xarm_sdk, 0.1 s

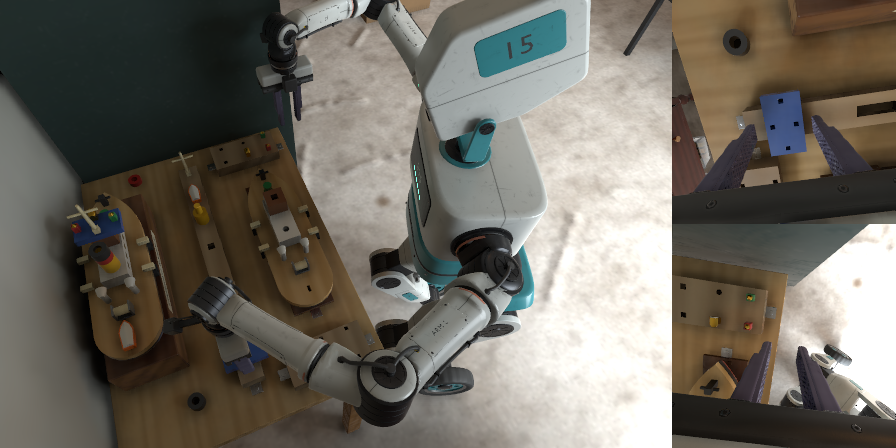R 436 -308 138, 0 0 -100, -93 -36 0, 35. L 530 295 68, -1 -1 -100, 35 -94 0, 76. Base. Camera 346 599 1011, -2 -54 -84, -100 4 0
right.set_servo_cartesian([435.7, -307.9, 138.2, -179.8, -0.1, -69.0])
right.set_gripper_position(232)
left.set_servo_cartesian([530.3, 294.8, 68.0, 179.8, 0.6, 20.3])
left.set_gripper_position(507)
base.move(0.0, 0.0, 0.0)

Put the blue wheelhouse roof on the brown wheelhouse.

right.set_servo_cartesian([435.6, -307.9, 138.2, -179.8, -0.1, -69.0])
left.set_servo_cartesian([531.2, 293.7, 51.0, 179.8, 0.6, 20.4])
left.set_gripper_position(427)
base.move(-0.1, 0.0, 0.0)
